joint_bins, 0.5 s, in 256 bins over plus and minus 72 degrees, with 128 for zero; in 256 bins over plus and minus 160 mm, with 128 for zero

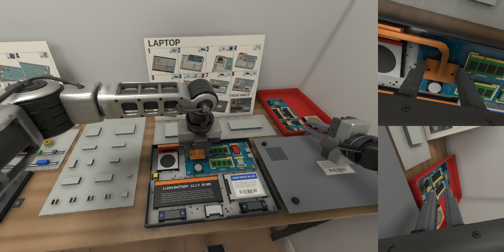R joints 78 107 -111 130 -20 -25 12, 405 -415 107, 91 -1 -41, 41 0 91, 13. L joints 82 4 -94 89 -98 86 -95, 388 -60 43, 0 0 -100, 0 -100 0, 48. Torso joints 366. Base. Head -6 46. Camera 120 -8 440, 69 -7 -72, -10 -100 0

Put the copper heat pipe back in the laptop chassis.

169 142 77 117 28 119 200 30 128 128 128 128 128 128 128 98 128 128 128 128 128 128
